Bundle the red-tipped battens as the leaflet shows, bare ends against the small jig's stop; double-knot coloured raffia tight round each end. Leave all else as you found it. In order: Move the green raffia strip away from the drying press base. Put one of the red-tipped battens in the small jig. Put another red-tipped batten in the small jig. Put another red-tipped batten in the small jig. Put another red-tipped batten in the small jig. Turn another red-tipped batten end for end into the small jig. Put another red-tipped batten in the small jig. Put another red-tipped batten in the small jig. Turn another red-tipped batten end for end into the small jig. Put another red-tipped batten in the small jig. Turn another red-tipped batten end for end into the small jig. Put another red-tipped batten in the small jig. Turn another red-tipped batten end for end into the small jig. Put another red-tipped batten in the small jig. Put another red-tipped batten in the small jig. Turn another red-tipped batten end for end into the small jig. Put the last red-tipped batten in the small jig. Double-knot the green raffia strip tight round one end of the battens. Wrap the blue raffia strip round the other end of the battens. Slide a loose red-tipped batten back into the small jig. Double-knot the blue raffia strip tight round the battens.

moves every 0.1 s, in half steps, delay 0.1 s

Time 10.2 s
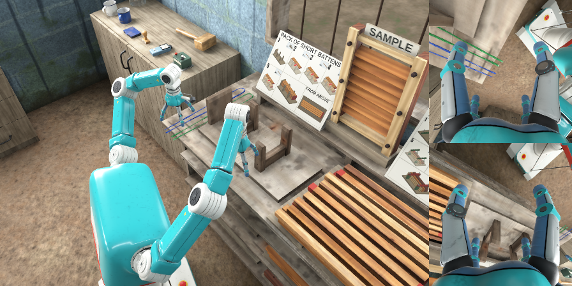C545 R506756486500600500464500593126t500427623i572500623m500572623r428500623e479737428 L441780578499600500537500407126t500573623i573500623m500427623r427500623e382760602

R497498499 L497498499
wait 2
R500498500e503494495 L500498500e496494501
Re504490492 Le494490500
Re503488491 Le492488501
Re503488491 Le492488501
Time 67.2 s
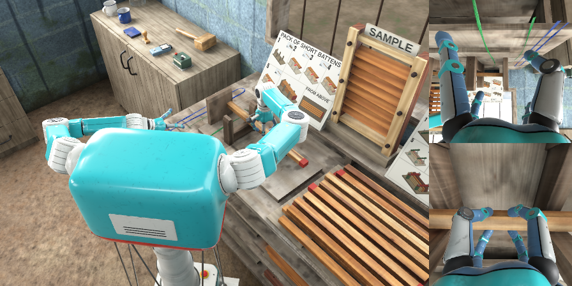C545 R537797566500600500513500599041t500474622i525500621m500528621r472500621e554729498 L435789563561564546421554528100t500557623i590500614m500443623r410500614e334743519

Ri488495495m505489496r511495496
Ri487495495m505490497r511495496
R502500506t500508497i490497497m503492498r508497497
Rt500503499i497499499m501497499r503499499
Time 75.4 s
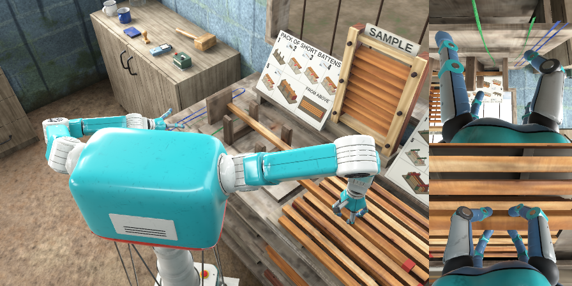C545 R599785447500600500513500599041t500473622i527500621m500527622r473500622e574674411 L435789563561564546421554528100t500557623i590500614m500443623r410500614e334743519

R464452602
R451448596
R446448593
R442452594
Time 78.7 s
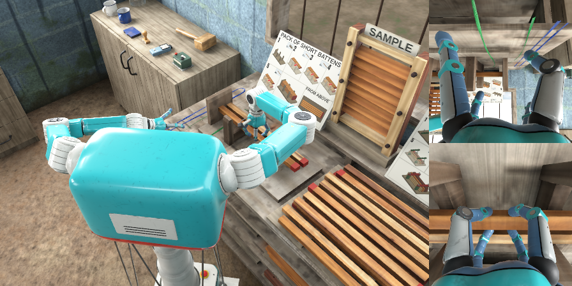C545 R528796558500600500513500599041t500473622i526500621m500527622r473500622e559728495 L435789563561564546421554528100t500557623i590500614m500443623r410500614e334743519

Ri486497496r515497495
Ri487497496r515497495
Ri487497495m500486495r515497495
Ri486497495r515497495
R494498502t500507497i490498496m500489496r511498496
Rt500502499i496499499m500496499r504499499
Rt500499500i501500500m500501500r499500500
Rt500498500i502500500m500502500r498500500
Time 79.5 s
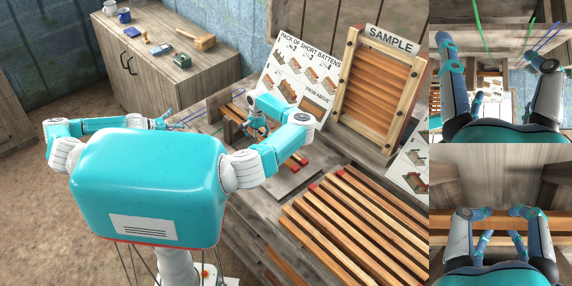C545 R528797558500600500513500599042t500473622i527500622m500527622r472500622e559728495 L436789563561564546421554528100t500557623i590500614m500443623r410500614e334743519

Rt500498500i503500500m500503500r498500500
hold
Rt500499500
hold
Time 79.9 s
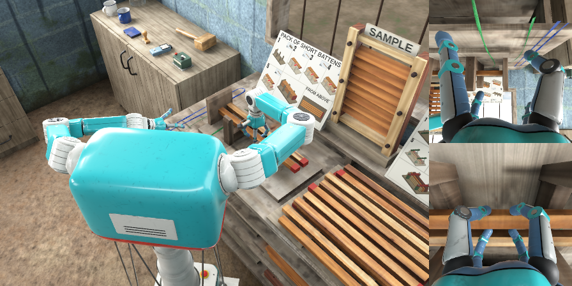C545 R527797558500600500513500599047t500470622i530500622m500531622r469500622e559728495 L435789563561564546421554528100t500557623i590500614m500443623r410500614e334743519

hold
R501492497508500487500
R501486497519500475500
R501484497524500471500m500499500
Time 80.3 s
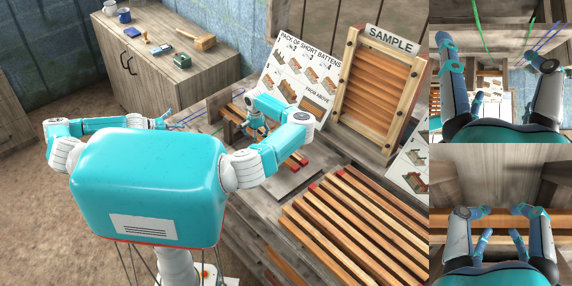C545 R527796558507600504512495599048t500469622i530500622m500531622r469500622e559728495 L436789563561564546421554528100t500557623i590500614m500443623r410500614e334743519

R503484501523500474500
R511488509513502483500
R519494513t500501500
R519498513i499500500
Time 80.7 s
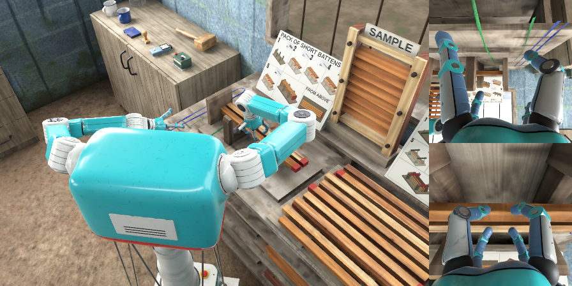C545 R529794560522596517511481597048t500469622i531500622m500530622r469500622e560726495 L435789563561564546421554528100t500557623i590500614m500443623r410500614e334743519

R513498508
R508498504
R503496501i498500500
R502490499496500506500i497500500
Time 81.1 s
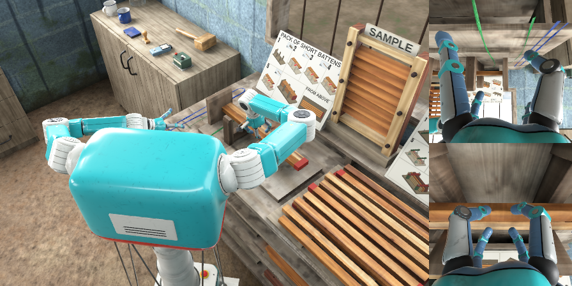C545 R531794561522596517511481598047t500470622i532500622m500530622r469500622e560725495 L435789563561564546421554528100t500557623i590500614m500443623r410500614e334743519

R499480498492500513500
R499468498485500519500
R500464500483500520500t500498500i501500500m500502500r498500500
R500476500490500514500t500497501i503500501m500503501
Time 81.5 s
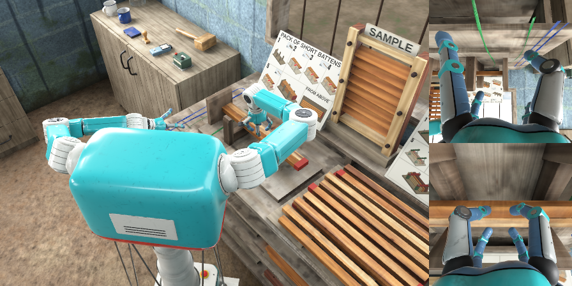C545 R531791561513599510512488599047t500470622i529500622m500530622r469500622e560724495 L435789563561564546421554528100t500557623i590500614m500443623r410500614e334743519

R499490498496500506500i504500501r497500501
Rt500498501m500502501
hold
R499496498t500498500i503500500m500503500r498500500
R499484498499500503500t500498500
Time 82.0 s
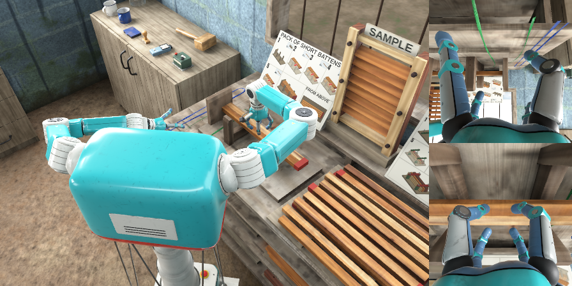C545 R531788561507600505513494599053t500467623i533500623m500533623r467500623e560723495 L435789563561564546421554528100t500557623i590500614m500443623r410500614e334743519

R501470497497500503500m500502500
R504454494496500506500
R508442487494500508500
R519436469494500506500e529466478
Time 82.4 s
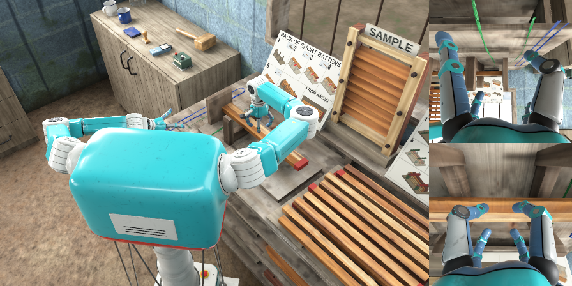C545 R531784561505600504513496599057t500465623i535500623m500535623r465500623e561721495 L435789563561564546421554528100t500557623i590500614m500443623r410500614e334743519

R533440445496500506500e550462454
R552454420
R567472403
R576486398
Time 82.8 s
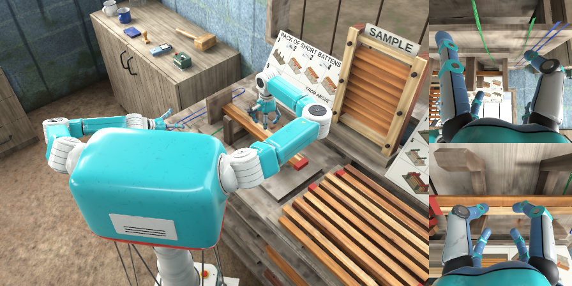C545 R538771550500600501513499599057t500465623i535500623m500535623r465500623e571714485 L435790563561564546421554528100t500557623i590500614m500443623r410500614e334743519

R580496396
R581498398
R581500398
R573508394
